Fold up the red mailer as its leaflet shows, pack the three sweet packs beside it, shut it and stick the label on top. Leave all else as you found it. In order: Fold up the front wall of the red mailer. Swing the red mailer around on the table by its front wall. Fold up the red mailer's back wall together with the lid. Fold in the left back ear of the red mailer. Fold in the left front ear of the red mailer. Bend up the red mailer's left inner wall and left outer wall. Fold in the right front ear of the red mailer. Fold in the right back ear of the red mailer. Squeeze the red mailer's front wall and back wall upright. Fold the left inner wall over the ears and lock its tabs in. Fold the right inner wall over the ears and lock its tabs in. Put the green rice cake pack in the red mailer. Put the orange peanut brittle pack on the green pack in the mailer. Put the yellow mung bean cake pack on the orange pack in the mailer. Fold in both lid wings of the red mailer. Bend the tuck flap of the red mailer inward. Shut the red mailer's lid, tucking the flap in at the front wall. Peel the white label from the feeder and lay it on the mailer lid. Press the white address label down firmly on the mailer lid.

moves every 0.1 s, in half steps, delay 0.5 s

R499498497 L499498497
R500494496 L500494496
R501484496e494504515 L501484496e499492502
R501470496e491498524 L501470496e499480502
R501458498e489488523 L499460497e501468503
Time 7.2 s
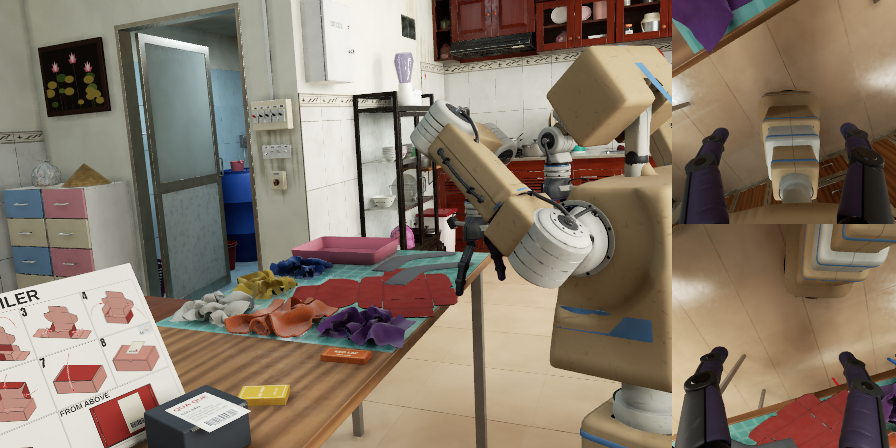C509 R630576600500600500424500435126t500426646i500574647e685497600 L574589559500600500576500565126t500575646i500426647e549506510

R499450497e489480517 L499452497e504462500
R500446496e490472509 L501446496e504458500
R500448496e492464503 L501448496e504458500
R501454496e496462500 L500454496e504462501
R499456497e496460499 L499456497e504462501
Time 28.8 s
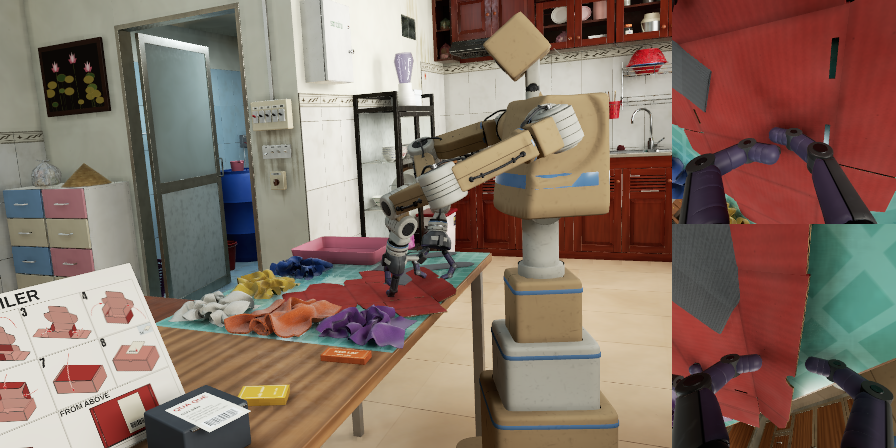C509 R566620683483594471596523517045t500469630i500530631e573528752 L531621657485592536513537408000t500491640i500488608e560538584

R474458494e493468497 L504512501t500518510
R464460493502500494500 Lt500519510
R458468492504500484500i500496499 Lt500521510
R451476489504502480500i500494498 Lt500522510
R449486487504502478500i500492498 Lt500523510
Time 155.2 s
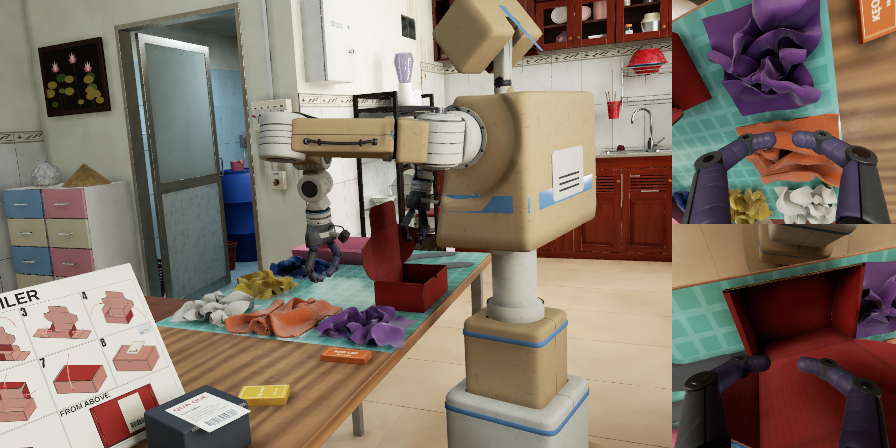C509 R548585658480597490438480424027t500478630i500522630e604501695 L485591593503599517436514425015t500517630i500484631e473504533

hold
hold
hold
hold
Lt500503503i500497503
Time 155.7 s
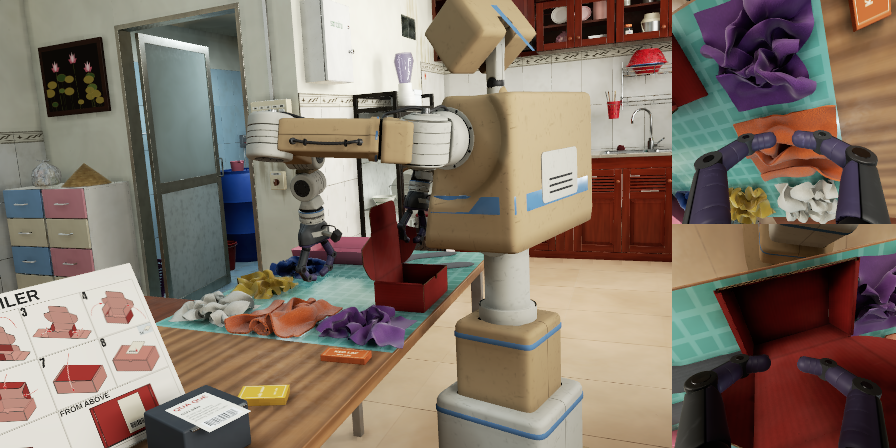C509 R547585658480597490437479425027t500478630i500522630e604501694 L484590594502599516435514426015t500517630i500484631e470503533

Lt500516512i500484512
Lt500536517i500462517
Lt500550512i500449513
Lt500541504i500461505
hold
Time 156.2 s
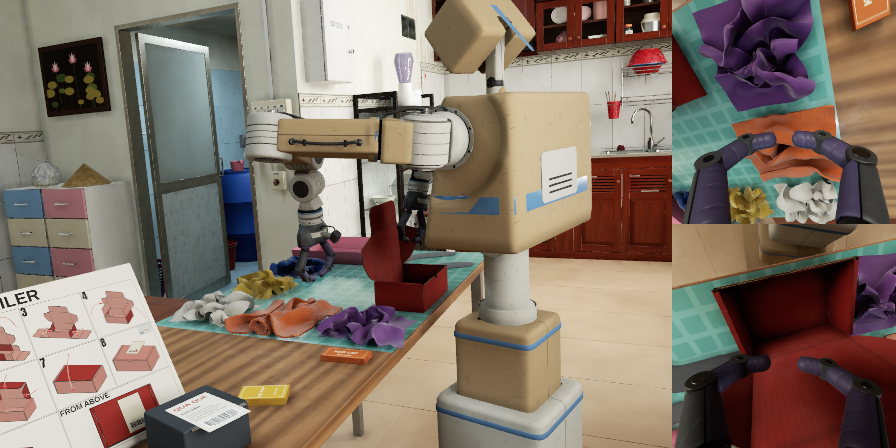C509 R547585658480597490437479425027t500478630i500522630e603501693 L484590593503599516435514426015t500517631i500484631e470504533

Lt500509498i500490498
hold
hold
R524498520501502498500 L474502484500496504500t500494500i500507499
R549498545503504497500 L445506466503490510500t500487500i500511500
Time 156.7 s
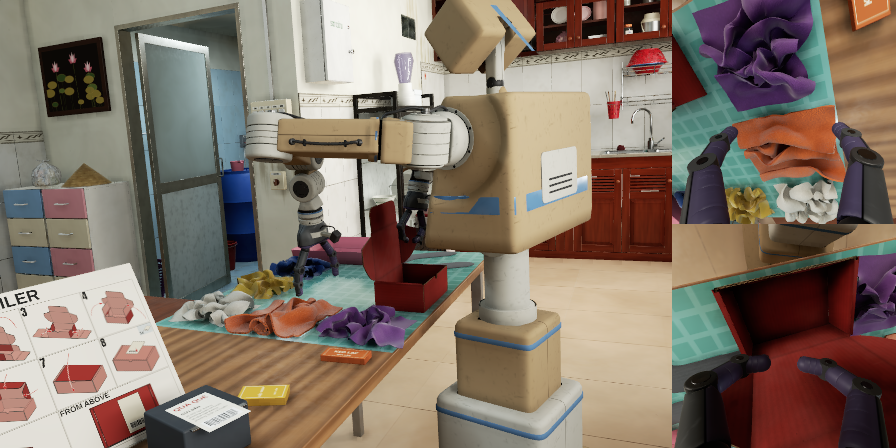C509 R547585658480597490437479425027t500478630i500522630e603501693 L484590593503599516435514426119t500569647i500434648e470504533

R573496565506506496500 L419510449503484514500t500488500i500511500
R586496577507506494500 L402512438504482519500t500491500i500511500
R577498571504506495500 L393514433503480520500t500494500i500510500
R560498556504504495500 L389516431505480521500t500495500i500504500e502510441
R535498531 L387516432505480521500t500495500i500504500
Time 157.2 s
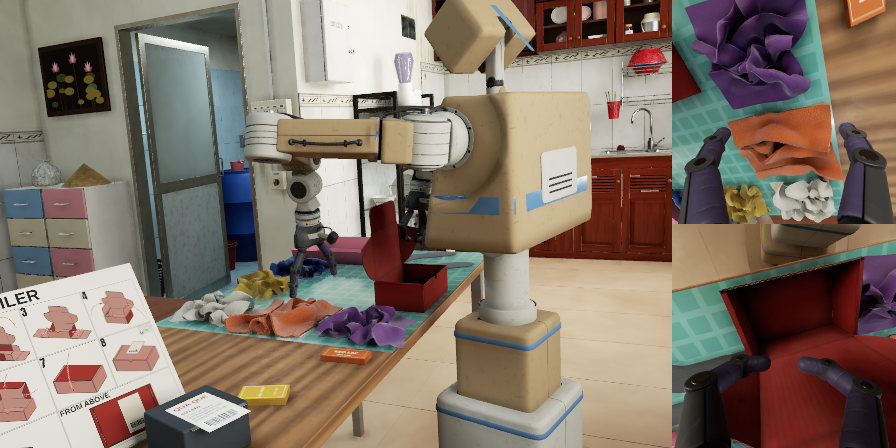C509 R552585663481598491436481426027t500478630i500522630e609501696 L478591590499598517437513423117t500568647i500434647e470504529

L388516435505480521500t500501500i500506500
L389516433502478522500t500501500i500502500
L389516433504478523500t500498500
L389514433505480521500t500493500i500509500
L389514433505480521500t500497500i500499500e503514486
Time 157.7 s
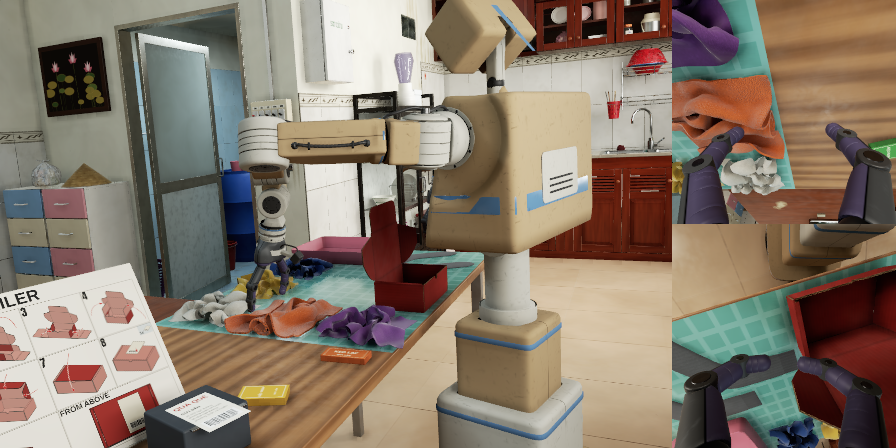C509 R569585679484599496432486428027t500478630i500522630e628501699 L449596574479596519450506414094t500556647i500445647e470507511

L392514436504480523500t500496500i500507500
L395512440504480523500t500502500i500495500
L410510445504482519500
L432508460503488514500
L465502480501494509500
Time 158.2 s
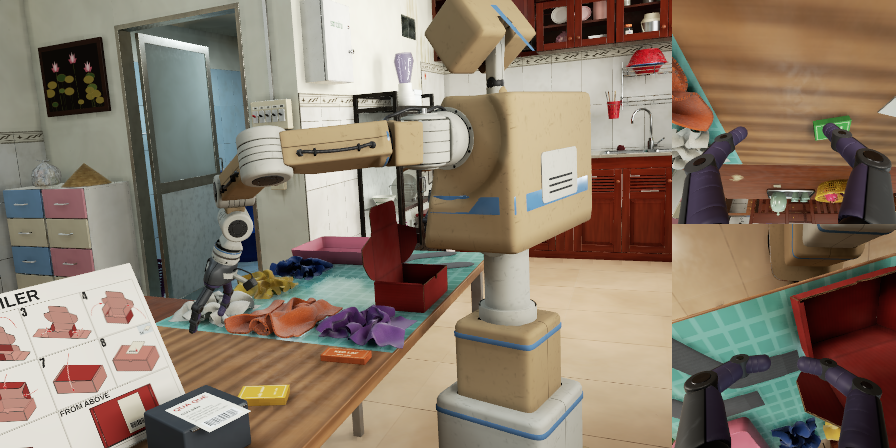C509 R569585679484599496432486428027t500478630i500522630e627501699 L421600558462591516464502407085t500552647i500451647e471511503

hold
hold
L503496503501500503500
hold
hold
